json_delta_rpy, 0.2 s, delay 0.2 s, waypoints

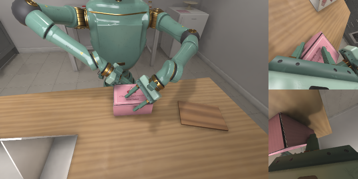R 483 7 53, 18 77 -61, -95 31 11, 0. L 622 -7 69, 2 -72 -69, -85 -38 37, 58. Base. Camera 996 -90 491, -72 17 -67, 19 98 5

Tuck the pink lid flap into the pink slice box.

{"right": {"position": {"x": 7.8, "y": 0.3, "z": 1.3}, "rotation": {"roll": 0.0, "pitch": -0.1, "yaw": 0.0}}, "left": {"position": {"x": -0.5, "y": -0.2, "z": -0.7}, "rotation": {"roll": -0.4, "pitch": -0.1, "yaw": 0.0}}, "base": {"forward": 0.0, "left": -0.2, "turn_left": 0.0}}
